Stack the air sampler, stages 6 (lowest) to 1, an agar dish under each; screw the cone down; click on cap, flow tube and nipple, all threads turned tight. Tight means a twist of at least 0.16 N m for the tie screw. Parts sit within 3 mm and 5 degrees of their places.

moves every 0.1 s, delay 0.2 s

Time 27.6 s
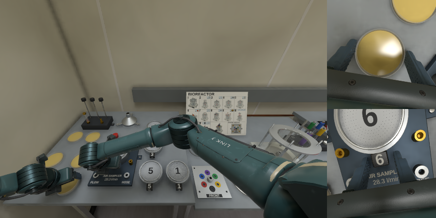C534 R445635332500592539600500501042e517565318 L395639318481590539590500543085e373550241

R500496500 L500496500
R500488500 L500488500
R503477499500500500503 L505478504
R507466497 L512468511
R518471493 L519463516e504483513
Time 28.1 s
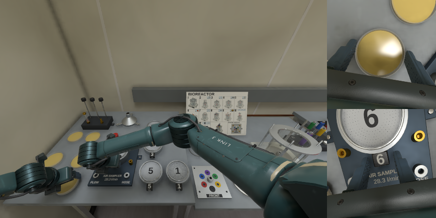C534 R445631332499592539600500501044e518563319 L395636318481590539590500543085e373548241

R533488487500499500500e528491515 L523462519e507481518
R543504483 L527466521e510483522
R546509482 L531472524
R546511481 L534483527
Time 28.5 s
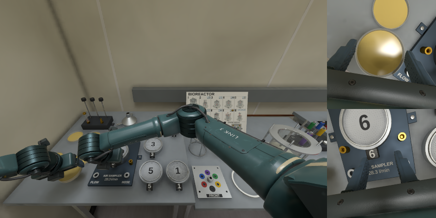C534 R452622328499592539600500502045e525559323 L402622324481590539590500543085e375542245

R547512481500499499500 L537497529
R545511482 L537508529
R542510483 L535513527e528509535
R534508486 L528512522e524508527
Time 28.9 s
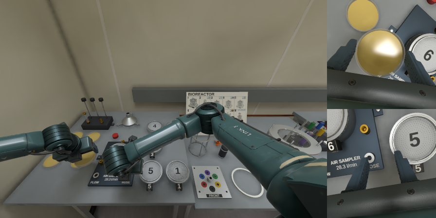C534 R472626320499592539600500503045e540561328 L417615335481590539590500544085e382540259

R525506490 L520509515e518506518
R514504494 L510506508
R505501498500500500500
L500500501
